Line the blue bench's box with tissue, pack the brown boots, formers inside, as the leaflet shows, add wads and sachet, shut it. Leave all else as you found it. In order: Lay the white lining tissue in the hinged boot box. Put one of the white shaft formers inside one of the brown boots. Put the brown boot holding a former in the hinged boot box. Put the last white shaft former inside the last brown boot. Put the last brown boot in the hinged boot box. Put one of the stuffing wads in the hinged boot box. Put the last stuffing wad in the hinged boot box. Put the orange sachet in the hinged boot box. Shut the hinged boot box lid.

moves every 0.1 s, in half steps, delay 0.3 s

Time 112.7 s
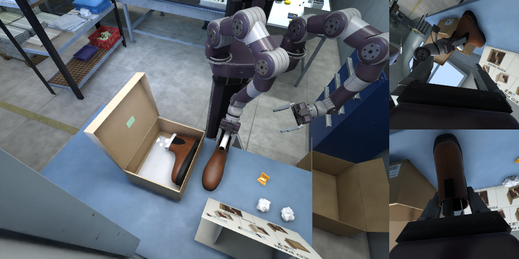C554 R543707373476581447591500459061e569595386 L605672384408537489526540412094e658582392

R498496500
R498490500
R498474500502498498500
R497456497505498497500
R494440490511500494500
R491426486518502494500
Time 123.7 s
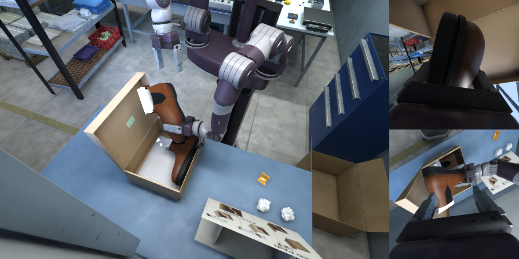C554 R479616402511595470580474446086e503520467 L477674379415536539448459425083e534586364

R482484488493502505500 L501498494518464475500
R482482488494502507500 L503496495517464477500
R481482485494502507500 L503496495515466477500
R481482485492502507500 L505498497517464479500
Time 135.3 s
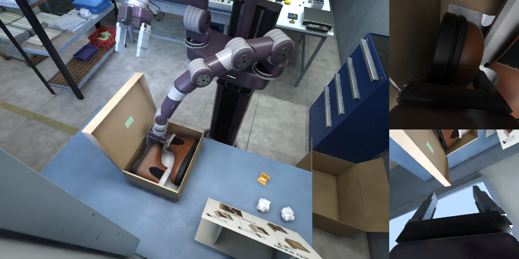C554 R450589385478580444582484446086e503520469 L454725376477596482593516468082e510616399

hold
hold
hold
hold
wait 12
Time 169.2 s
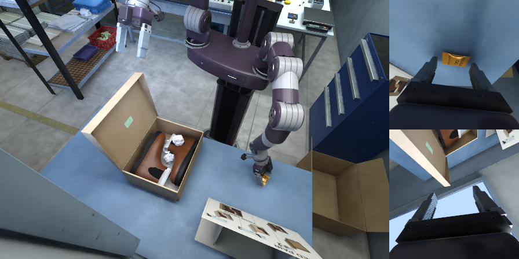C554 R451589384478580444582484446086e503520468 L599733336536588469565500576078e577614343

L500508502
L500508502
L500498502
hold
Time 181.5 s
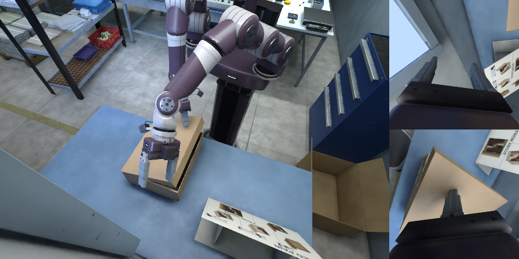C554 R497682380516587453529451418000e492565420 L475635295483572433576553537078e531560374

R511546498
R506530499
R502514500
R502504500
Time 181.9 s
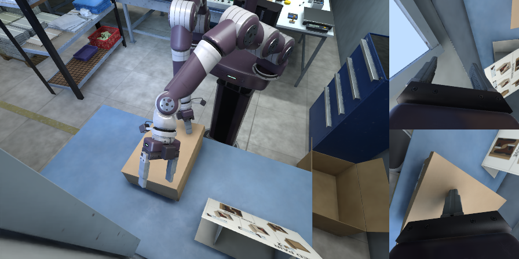C554 R500694379516588455529453417000e494576415 L475635295483572433576553537078e531560374

hold
hold
hold
hold
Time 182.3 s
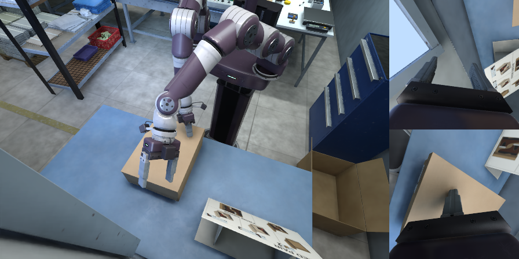C554 R501697379516588455529452417000e494578415 L475635295483572433576553537078e531560374

R500500502
R497500503
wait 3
R502500500
R502504500
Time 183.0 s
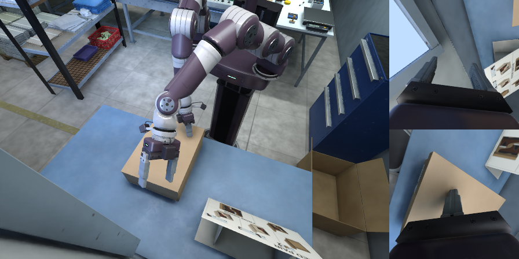C554 R500698379516588455529452417000e494578415 L475635295483572433576553537078e531560374

R500506502
R500508502
R502510502
R502510502
R502510502
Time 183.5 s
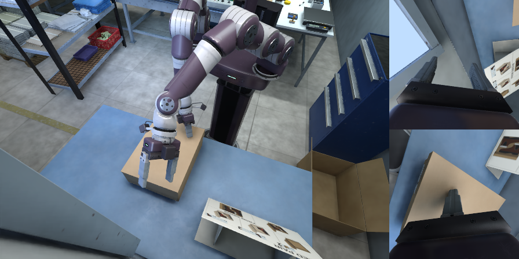C554 R500699379516588455529452417000e494580414 L475635295483572433576553537078e531560374

R502508500
R502508500
R500508502
R502498502
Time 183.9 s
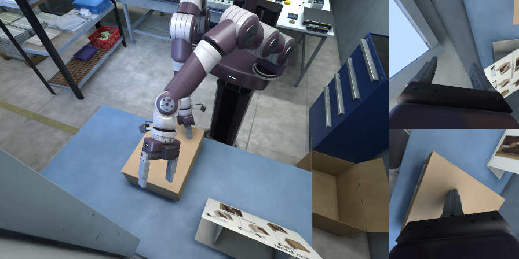C554 R500701379516588455529452417000e494582414 L475635295483572433576553537078e531560374

hold
hold
hold
hold
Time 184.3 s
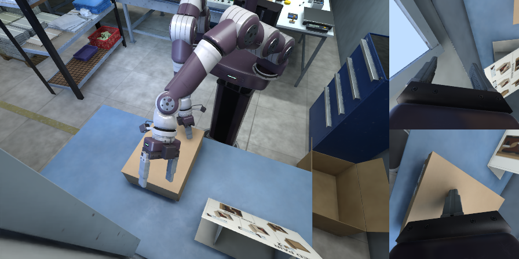C554 R500702379516588455529452417000e494582414 L475635295483572433576553537078e531561374

hold
R500492502 L502498502500500500516
R500482502500500500540
R499462504500500500540
R498442508500500500540
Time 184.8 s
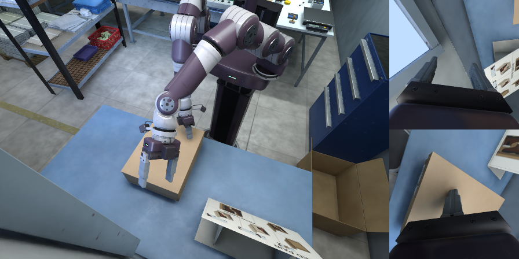C554 R500702379516588455529452417000e494582414 L475635295483572433576553537078e531561374

R497424516500500500540
R495410523500500500540
R492402527500500500518
R491398531
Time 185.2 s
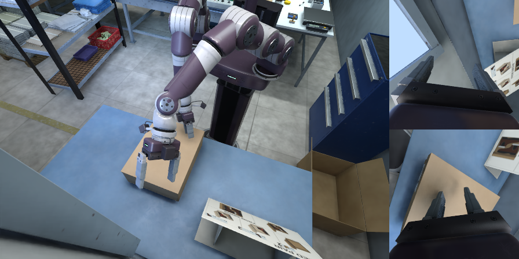C554 R500692380516588455529452417062e494570418 L475635295483572433576553537094e531560374

R492402529
R492414525
R496442518502500500500
R498470510
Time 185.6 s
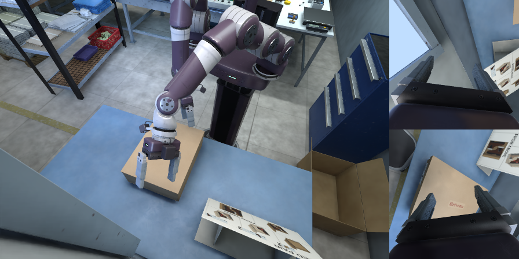C554 R498673385515588454529452417094e494555427 L475635295483572433576553537094e531561374

R501488504
hold
hold
hold
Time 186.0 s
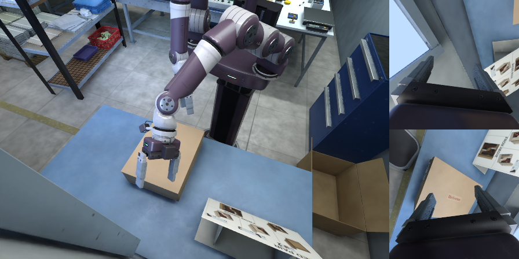C554 R497660389515588455529452417094e495543435 L475635295483572433576553537094e531561374

hold
hold
L501498504
hold
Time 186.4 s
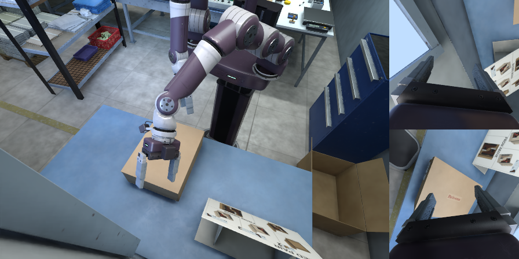C554 R497660389515588455529453417094e495542435 L475635295483572433576553537094e531561374

hold
hold
hold
hold
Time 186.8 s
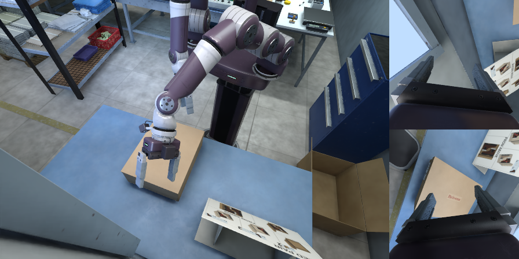C554 R497660389515588455529453417094e495542435 L475635295483572433576553537094e531560374

hold
hold
hold
hold
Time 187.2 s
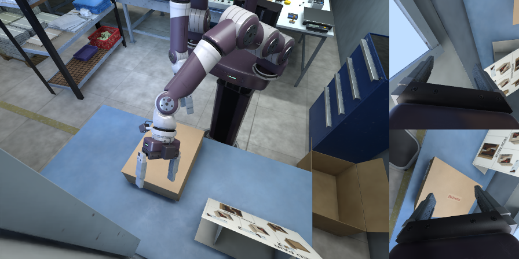C554 R497660389515588455529453417094e495542435 L475635295483572433576553537094e531560374

done
